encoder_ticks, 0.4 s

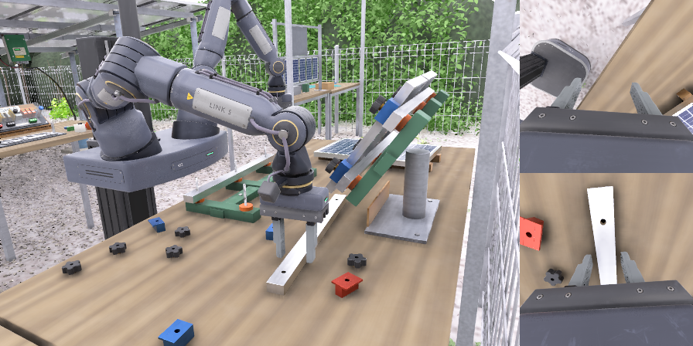R joints 24 70 33 49 -54 70 -86, 643 -313 26, 0 0 -100, -100 -9 0, 46. L joints 44 8 -13 125 -17 31 -104, 217 459 103, 1 0 -100, 87 49 1, 80. Torso joints 578. Base. Camera 910 -874 362, -49 82 -29, 87 50 -5
2320,2843,2419,2603,1430,2848,1075,46,2547,2138,1898,3471,1850,2401,866,80,578,0,0,2048

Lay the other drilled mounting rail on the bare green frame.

2320,2858,2415,2592,1429,2841,1071,6,2547,2138,1898,3471,1851,2401,866,80,578,0,0,2048
